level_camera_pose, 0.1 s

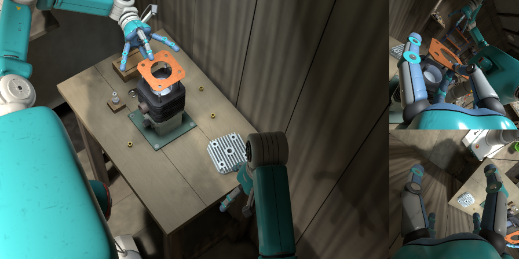R 170 1081 463, 0 100 0, -45 0 89, 126, tips 0 -73 123, 72 0 123, 0 72 123, -72 0 123. L -76 1135 883, 45 0 -89, 0 -100 1, 0, tips 0 4 122, 76 0 121, 0 -4 122, -83 0 119. Base. Camera 1399, 3 86 50, 100 -4 0
R542770366500600500455500589126t500500500i500500500m500500500r500500500 L481784471545500411500400501000t500500500i500500500m500500500r500500500 B500500500

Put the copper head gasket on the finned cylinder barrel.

L481784471545499411500400501000t500473476m500535461
